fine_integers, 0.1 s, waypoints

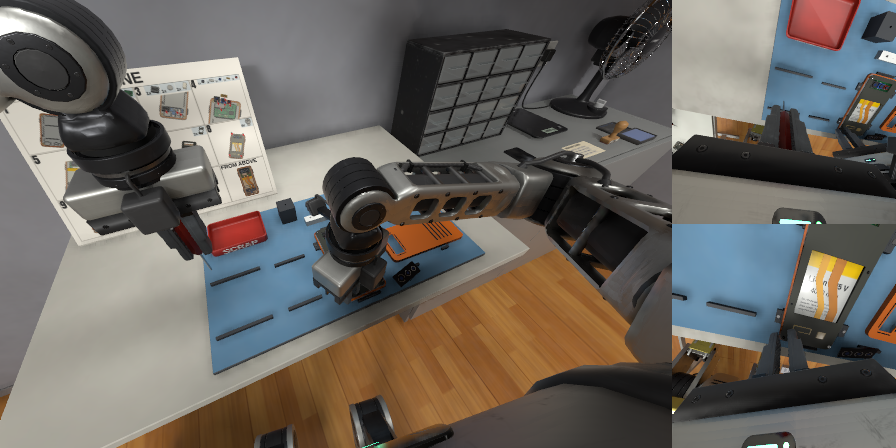R 295 -91 33, 0 0 -100, 58 -81 0, 12. L 348 107 155, 0 0 -100, 16 -99 0, 12. Base. Head -15 47. Camera 117 -20 406, 65 -17 -74, -26 -97 0
29491,-9079,3333,29893,9638,-45,1190,34822,10670,15513,31304,2506,49,1214,0,0,0,-2595,8283

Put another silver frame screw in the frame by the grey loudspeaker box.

29503,-9038,3353,30309,8282,-38,1050,34828,10663,15562,31322,2504,59,0,25,10,3,-2617,8278
